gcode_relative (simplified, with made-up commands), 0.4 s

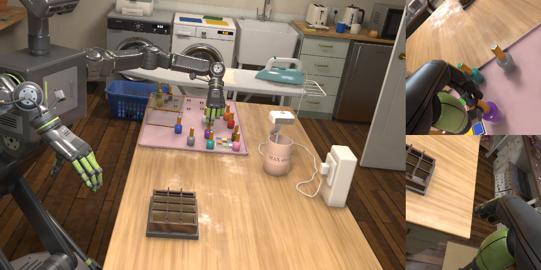R 387 -311 1058, 0 0 -100, 99 15 0, 96, tips 15 -12 123, 21 106 124, 4 106 125, -13 107 122, -28 104 102. L 425 530 919, 3 -6 -100, -39 92 -7, 7, tips 15 -37 123, 24 -60 125, 6 -57 124, -10 -40 64, -21 -39 57. Base. Camera 969 -1081 1626, -30 86 -41, 92 38 11

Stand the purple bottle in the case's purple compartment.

T2 G91 G1 X-0.5 Y0.2 Z21.3 A0.0 B0.0 C0.0 S0.0
T2 M100 (thumb) 0.0 -2.4 -0.3
T2 M100 (index) -0.5 2.5 -0.7
T2 M100 (middle) 0.1 1.2 0.0
T2 M100 (ring) 0.1 0.2 -4.2
T2 M100 (little) 0.4 0.0 -2.3
